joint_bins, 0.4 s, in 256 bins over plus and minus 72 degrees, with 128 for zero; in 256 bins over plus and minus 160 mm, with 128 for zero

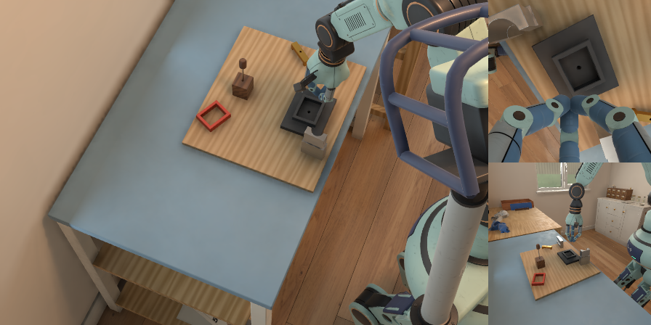R joints 4 24 118 5 28 23, 431 -24 908, 7 3 -100, 85 -52 4, 0, tips 0 -7 148, 6 5 148, -7 4 148. Torso joints 286. Base. Camera -162 729 2392, 35 -30 -89, -68 -74 -2

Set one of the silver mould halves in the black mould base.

136 132 121 143 137 115 1 128 128 128 129 128 128 127 129 128 128 128 128 128
